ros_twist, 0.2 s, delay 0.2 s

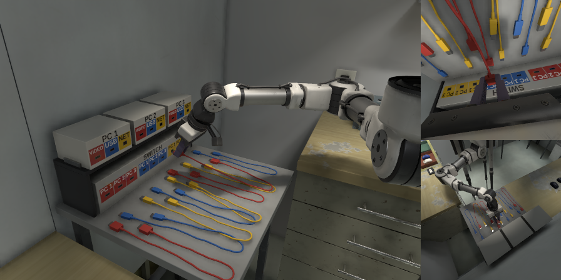R 807 -44 94, 49 9 -87, -20 98 0, 20. Base. Camera 250 507 502, 56 -71 -43, -77 -63 3

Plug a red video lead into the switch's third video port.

twist: {linear: {x: -0.047, y: 0.215, z: -0.010}, angular: {x: 0.00, y: 0.00, z: 0.00}}
gripper: {position: 0.000}
cmd_vel: {linear: {x: 0.000, y: 0.000}, angular: {z: 0.00}}
